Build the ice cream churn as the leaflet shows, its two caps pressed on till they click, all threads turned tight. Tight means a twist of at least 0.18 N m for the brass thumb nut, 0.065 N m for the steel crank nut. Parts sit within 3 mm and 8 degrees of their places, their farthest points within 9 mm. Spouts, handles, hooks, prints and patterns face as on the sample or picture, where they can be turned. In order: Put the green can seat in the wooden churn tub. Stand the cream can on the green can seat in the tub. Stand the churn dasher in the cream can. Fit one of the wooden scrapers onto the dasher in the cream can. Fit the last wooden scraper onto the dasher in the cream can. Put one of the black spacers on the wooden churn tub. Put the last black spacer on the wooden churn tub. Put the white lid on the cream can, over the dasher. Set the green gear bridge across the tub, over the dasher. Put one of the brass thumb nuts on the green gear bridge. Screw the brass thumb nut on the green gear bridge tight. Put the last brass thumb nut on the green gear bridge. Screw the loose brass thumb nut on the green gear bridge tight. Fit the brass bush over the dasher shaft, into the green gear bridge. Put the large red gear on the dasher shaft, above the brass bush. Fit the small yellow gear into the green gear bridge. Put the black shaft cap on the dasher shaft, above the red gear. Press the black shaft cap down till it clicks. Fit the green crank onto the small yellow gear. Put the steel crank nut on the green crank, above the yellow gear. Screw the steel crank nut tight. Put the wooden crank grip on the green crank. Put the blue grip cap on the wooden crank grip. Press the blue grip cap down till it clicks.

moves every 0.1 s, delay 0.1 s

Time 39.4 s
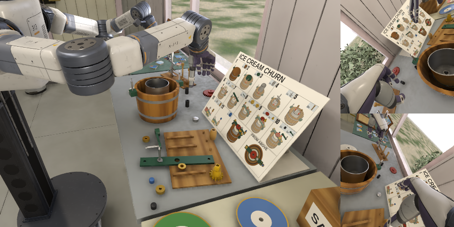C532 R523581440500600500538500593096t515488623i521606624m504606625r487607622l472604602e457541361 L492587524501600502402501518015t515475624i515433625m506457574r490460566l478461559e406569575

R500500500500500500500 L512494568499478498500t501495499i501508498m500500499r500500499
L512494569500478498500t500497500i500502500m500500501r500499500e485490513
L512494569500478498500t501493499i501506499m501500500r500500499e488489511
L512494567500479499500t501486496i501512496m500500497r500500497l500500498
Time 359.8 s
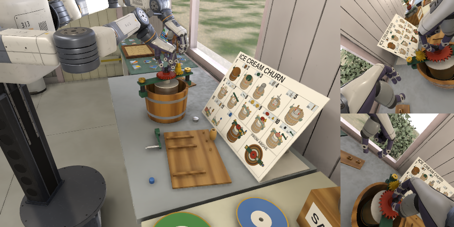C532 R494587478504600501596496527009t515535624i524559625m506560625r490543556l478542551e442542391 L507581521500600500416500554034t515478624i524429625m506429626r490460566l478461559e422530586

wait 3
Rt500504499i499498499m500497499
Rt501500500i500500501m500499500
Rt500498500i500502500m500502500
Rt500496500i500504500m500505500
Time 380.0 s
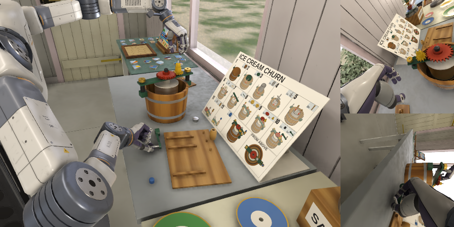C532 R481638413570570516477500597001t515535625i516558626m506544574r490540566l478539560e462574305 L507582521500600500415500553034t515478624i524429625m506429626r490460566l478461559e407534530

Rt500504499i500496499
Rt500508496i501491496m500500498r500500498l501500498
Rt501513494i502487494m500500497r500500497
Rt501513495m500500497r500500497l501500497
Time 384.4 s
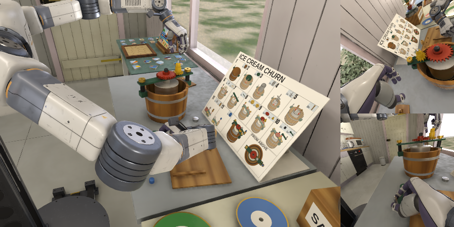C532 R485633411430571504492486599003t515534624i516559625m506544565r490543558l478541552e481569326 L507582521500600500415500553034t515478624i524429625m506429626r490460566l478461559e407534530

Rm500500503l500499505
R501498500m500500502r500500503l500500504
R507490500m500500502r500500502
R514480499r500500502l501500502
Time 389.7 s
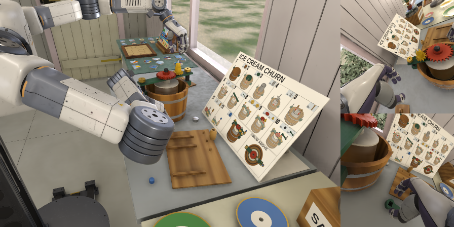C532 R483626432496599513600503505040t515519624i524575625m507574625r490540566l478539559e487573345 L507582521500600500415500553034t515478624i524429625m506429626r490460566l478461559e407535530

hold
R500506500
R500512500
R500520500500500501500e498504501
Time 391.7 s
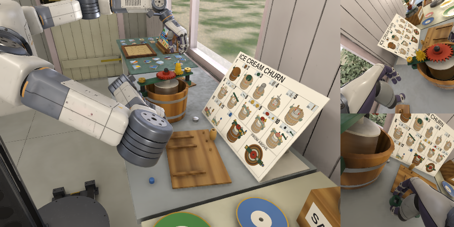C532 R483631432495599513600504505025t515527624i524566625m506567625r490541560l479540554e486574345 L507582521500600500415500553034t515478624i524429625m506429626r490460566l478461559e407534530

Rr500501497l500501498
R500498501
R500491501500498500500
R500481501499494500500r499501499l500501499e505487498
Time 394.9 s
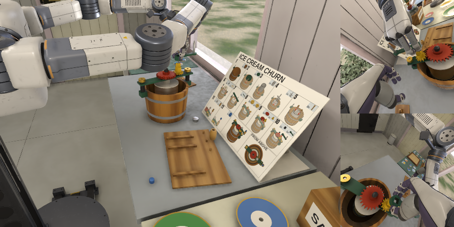C532 R507577485499600496450503587025t515527624i523566625m506566625r490543556l478542551e488542396 L507581521500600500415500553034t515478624i524429625m506429626r490460566l478461559e407535530

R500509500
R500509500
R500509500
hold
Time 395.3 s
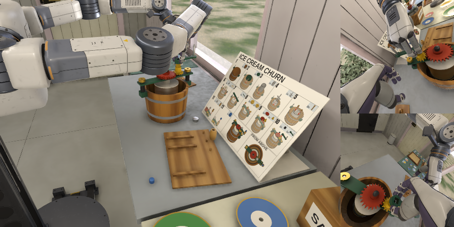C532 R507580485498600496450503587025t515527624i523566625m506566625r490543556l478542551e488544396 L507582521500600500415500553034t515478624i524429625m506429626r490460566l478461559e407535530

hold
R500500500
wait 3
R500503500501498500500
R500505500501497500500
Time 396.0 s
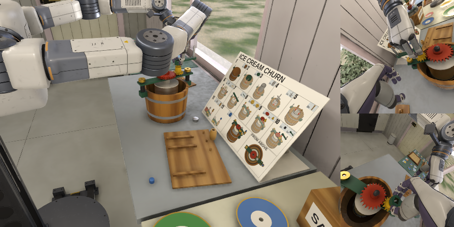C532 R507581485499600496450503586025t515527624i523566625m506566625r490543556l478542551e488545396 L507582521500600500415500553034t515478624i524429625m506429626r490460566l478461559e407535530

R500507500501497500500
R500506500
hold
hold
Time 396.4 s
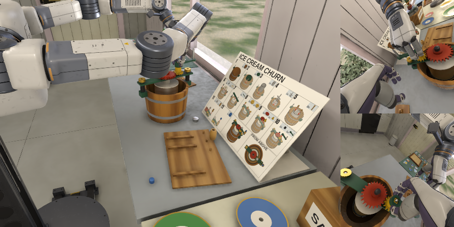C532 R507584485499600497448502585025t515527624i523566625m506566625r490543556l478542551e488546396 L507582521500600500415500553034t515478624i524429625m506429626r490460566l478461559e407535530

R500500500
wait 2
Rt501510498i499495499m500495498
Rt499500500i500499500m500499500
Rt500498500i500502500m500502500
Rt500496500i500504500m500504500
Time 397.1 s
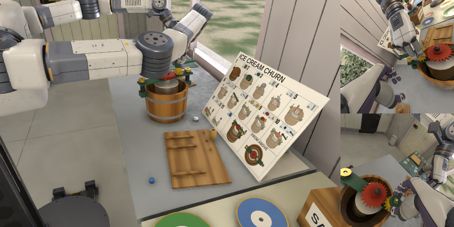C532 R507584485499600497448502585028t515524625i524567626m506567626r490543556l478542551e488546396 L507582521500600500415500553034t515478624i524429625m506429626r490460566l478461559e407535530

Rt500496500i500506500m500506500r500499502l500499501
Ri500505500m500505500r501497503l501498505
Rm500502500r500498506l500499503
Rr500499504l501498505
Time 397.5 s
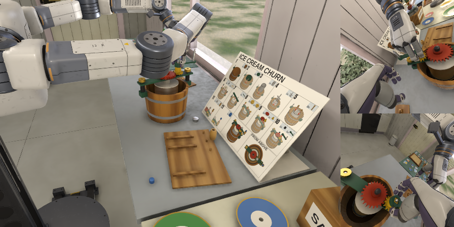C532 R507584485499600497448502585038t515521625i523573626m506573626r490540559l478540555e488546396 L507582521500600500415500553034t515478624i524429625m506429626r490460566l478461559e407535530

R500493500l501499504
R500481500r500500502
R500465500r500500502
R500452500r500500502l500500502
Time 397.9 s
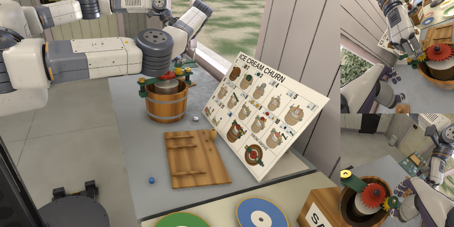C532 R507578485499600497448502585038t515520625i523573626m506573626r490540563l479539558e488543396 L507582521500600500415500553034t515478624i524429625m506429626r490460566l478461559e407535530

R506456492500505500500r500500502e502475494
R518479477500511500500r500500502e510488473
R530511463500517500500t501504499i500498499m500498499
R534536458501519500500t501511498i500495499m500495498r500500499l501500498
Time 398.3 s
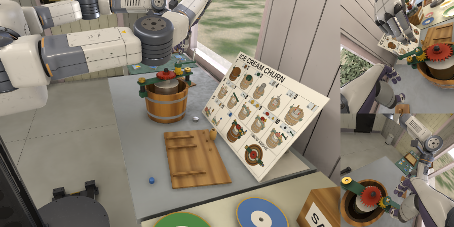C532 R513568478499600497458502591037t515521624i523572625m506572625r490540565l478539560e491538389 L506582521500600499415501553034t515478624i524429625m506429626r490460566l478461559e407535530

R533551459501519500500t501505499i500498500m500498499r500500501l500500499
R531557461501519500500t501509498i500496499m500496499r500500499l500500498
R528558465501519499500t499495501i500501500m500501501r500500501l500500501
R525562468501520499500r500500501e500528460
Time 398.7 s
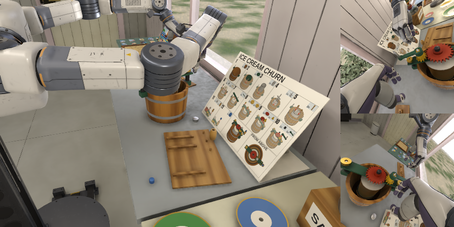C532 R525588463498600499482501598024t516529623i523568624m506568624r490540565l478539558e494550370 L507582521500600500415500553034t515478624i524429625m506429626r490460566l478461559e407535530

R519566476501519499500i500502501e497526468
R513571484500519499500
R503569496500518499500
R495562506500517499500
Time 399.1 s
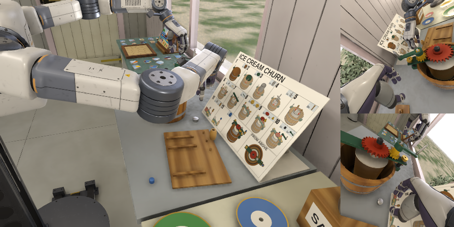C532 R530614456499600499507501600033t515523624i524571625m506570625r490540566l478539560e492561361 L507582521500600500415500553034t515478624i524429625m506429626r490460566l478461559e407535530

R490550512501513499500
R491539512501509499500
R494524508500505499500
R498511503500503500500
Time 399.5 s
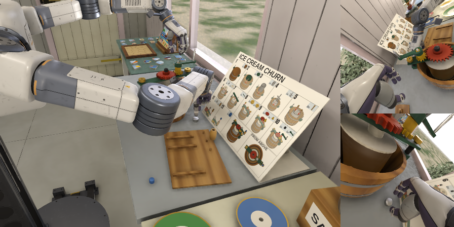C532 R527630460500600500521500598033t515523624i523571625m506570625r490540566l478539560e490568363 L507582521500600500415500553034t515478624i524429625m506429626r490460566l478461559e407534530

R499503501500501500500
hold
hold
R500504500e501498501
R500508501
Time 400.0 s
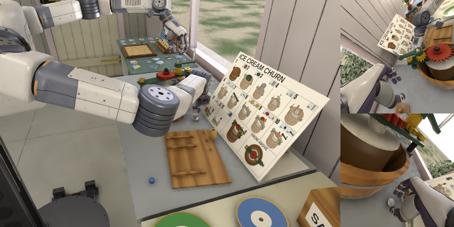C532 R527631460500600500522500598033t515523624i524571625m506570625r490540566l478539560e490568363 L507582521500600500415500553034t515478624i524429625m506429626r490460566l478461559e407535530

R500514501
R499516501t500505500i500495500m500496500
R499517500
R500514499t500505500i500495500m500495500
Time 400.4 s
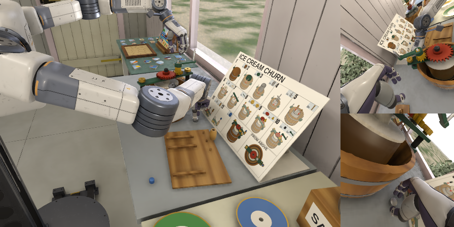C532 R527636461500600500521500598026t515526624i524567625m506567625r490540566l478539560e490570364 L507582521500600500415500553034t515478624i524429625m506429626r490460566l478461559e407535530

R501509499t500504500i500495500m500495500
R500504500t500504500i500495500m500495500
Rt500504500i500495500m500495500
Rt500502500i500499500m500499500
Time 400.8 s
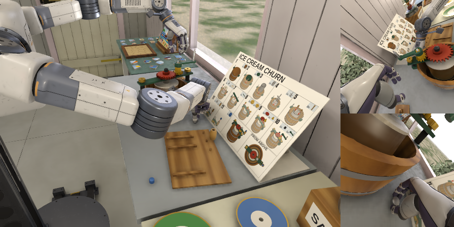C532 R527638461500600500521500598020t515528625i524563626m506563625r490540566l478539560e489571365 L506581521500600500415500553034t515478624i524429625m506429626r490460566l478461559e407535530

Rt501507498i499498499m500498499r500500499l500500499
R500497499t501511497i499496498m500497498r500500497l501500497 L500494501
R501489499t501512496i499495498m500496497 L500484502
R503476497500501500500t501512497i499493498m500494498r500500497l501501497 L499470505
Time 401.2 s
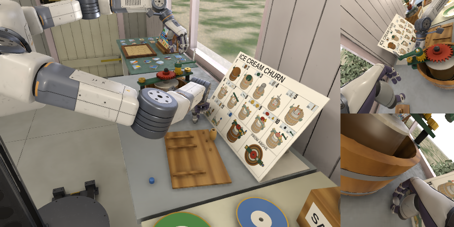C532 R527637460500600500521500598018t515530624i524563625m506563625r490540564l479539557e489571364 L507579521500600500415500553034t515478624i524429625m506429626r490460566l478461559e407534530

R505465494500502500500r500500497 L497459509
R508455490500504500500r500500497l500500498 L495453513
R508446490500505500500r500500497l500500498e507472484 L494454517
R507439492500506500500e507469486 L494463517
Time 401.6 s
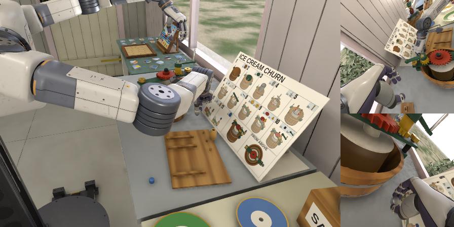C532 R529622457500600500526500597018t515530624i524562625m506562625r490540560l479540555e492564360 L505563525500600500415501553034t515478624i524429625m506429626r490460566l478461559e407527529

R503434496500506500500r500501497l500501498e507466490 L495475516
R498434503500506500500e506468498 L496488511
R492435510500505500500 L498495507
R483441521500505500500r500501499l500501498
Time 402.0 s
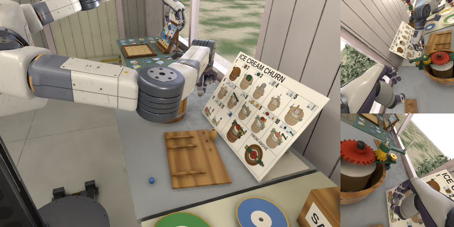C532 R529597458500600500533500594018t515530624i524562625m506562625r490541558l478541553e494551357 L504556530500600500415500553034t515478624i524429625m506429626r490460566l478461559e407524528

R475449531500506500500
R469457539499506500500
R464464544499506500500r499501499e500477538
R464471544500505500500e498479540
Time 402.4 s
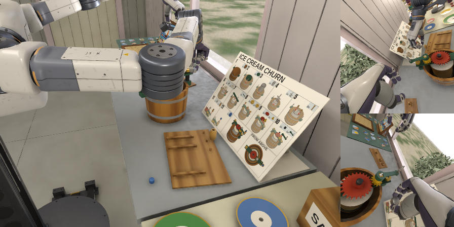C532 R518580471500600500540500592018t515530624i524562625m506562625r490542557l478542551e495543368 L504556530500600500415500553034t515478624i524429625m506429626r490460566l478461559e407524528

R467478541500505500500e495482538
R474488532500504500500e495489531 Le500500500
R483502521500503500500e496497520
R492507512e498501510
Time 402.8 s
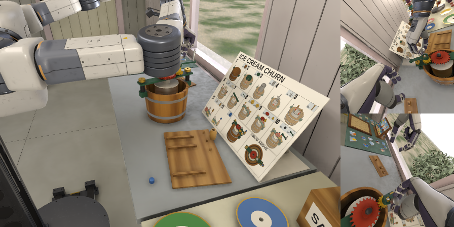C532 R508574484501600500545500589018t515530624i524562625m506562625r490542556l478542551e493538380 L504556531500600500415500553034t515478624i524429625m506429626r490460566l478461559e407524528

hold
hold
hold
hold
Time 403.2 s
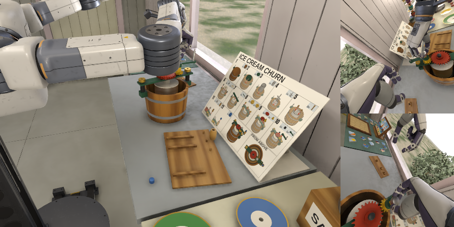C532 R507576485500600500546500589018t515530624i524562625m506562625r490542556l478542551e493538381 L504556530500600500415500553034t515478624i524429625m506429626r490460566l478461559e407524528

R500500499502500502500
R500502499503501504500
R500504499503501504500
R500506499
R500508499
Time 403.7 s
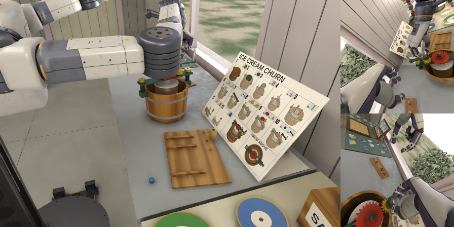C532 R507577485497600503546499589018t515530624i524562625m506562625r490542556l478542551e493540380 L504556530500600500415500553034t515478624i524429625m506429626r490460566l478461559e407524528

R500508500
R500505500
R499502500
hold
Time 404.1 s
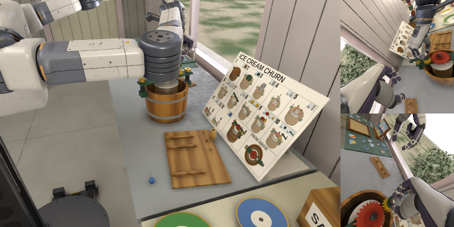C532 R507579485496600503546499589017t515530624i524562625m506562625r490542556l478542551e493542380 L504556530500600500415500553034t515478624i524429625m506429626r490460566l478461559e407524528

hold
R499501500499521501500e498505509 Le500499500
R499501500498543502500
R499501501497558502500 L500500500
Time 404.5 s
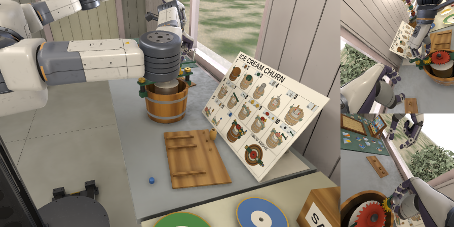C532 R507579485496600503566501575017t515530624i524562625m506563625r490542556l478542551e493542382 L504556530500600500415500553034t515478624i524429625m506429626r490460566l478461559e407524528

R499501501497562502500e487485542
R500501500497563501500
R500501500497561501500t501509498i499495499m500495498e478488551
R499500500498543501500t500503499i500498499m500498499
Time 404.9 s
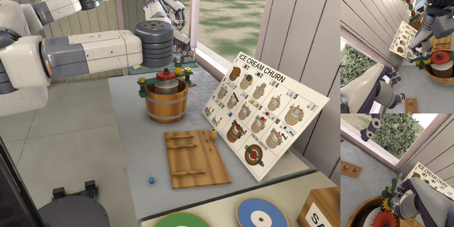C532 R507579485496600503600504505018t515530624i524562625m506562625r490542556l478542551e487538399 L504556530500600500415500553034t515478624i524429625m506429626r490460566l478461559e407524528

Rt500499500i500501500m500501500
R499500500499505500500t500497500i500503500m500503500
Rt500496500i500505500m500504500
hold
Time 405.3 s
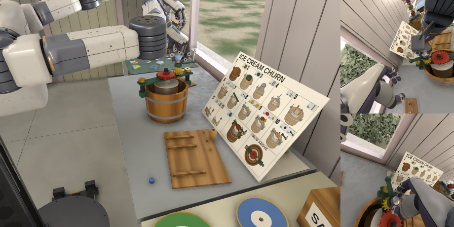C532 R507579485496600503599504487022t514528624i524565626m506565625r490542556l478542551e485537403 L504556530500600500415500553034t515478624i524429625m506429626r490460566l478461559e407524528

R500500500
Rt501499500m500501500r500500503l500498504
Rr500499504l500499503
Rr500500505l501498506
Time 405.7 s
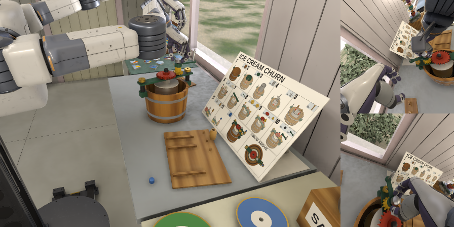C532 R507579485496600502599504487028t515525624i524568625m506568625r490542559l478540554e485537404 L504556530500600500415500553034t515478624i524429625m506429626r490460566l478461559e407524528

Rr500500504l501500503
Rr500500503l500500503
Rr500500502l500500502
Rr500500502
R503500503499500499500
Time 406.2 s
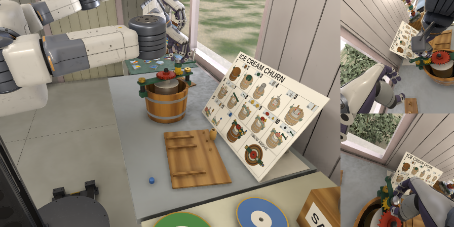C532 R507579485496600502599504487028t515525624i524568625m506568625r490542563l478540558e485537404 L504556530500600500415500553034t515478624i524429625m506429626r490460566l478461559e407524528

R509499508498501497500r500499501l501500501
R514499512497501496500r500499501
R518499509
R518500502t500502500r500499501l500499501
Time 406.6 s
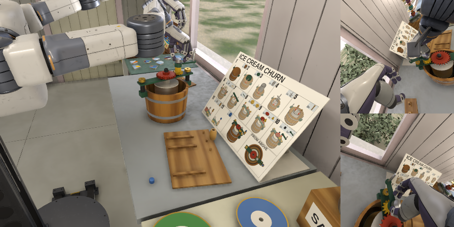C532 R510579488499600500599501486030t515523625i524568625m506568625r490541565l479540559e482536409 L504556530500600500415500553034t515478624i524429625m506429626r490460566l478461559e407524528

R518501493t500503500
R513501487t499504499
R506501482t497504499
R498500481
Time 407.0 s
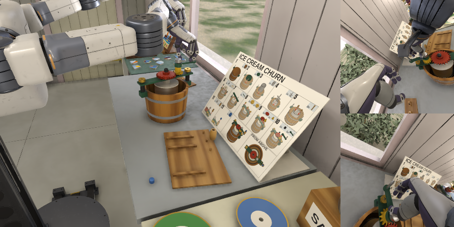C532 R516579486500600500599500486026t520527624i524568625m506568625r490540566l478539560e484537405 L504557531500600500415500553034t515478624i524429625m506429626r490460566l478461559e407524528

R489501484t494499500
R483501491500499500500t495496501
R480501499t497494501e501497498
R482501507t499493501
